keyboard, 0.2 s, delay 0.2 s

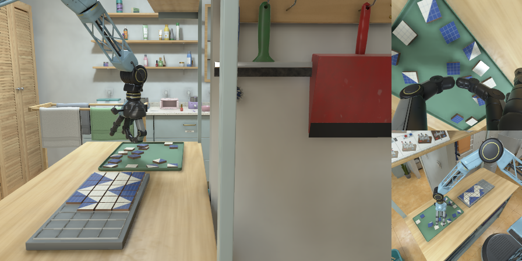R -261 290 1349, -5 100 5, -68 -7 73, 1, tips 0 -16 159, 30 124 157, 0 8 160, -30 124 157. Camera 364, 0 18 98, 100 0 0

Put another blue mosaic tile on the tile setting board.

> d1 r7 w6 e3 z23 thumb 0 -7 0 middle 0 7 0
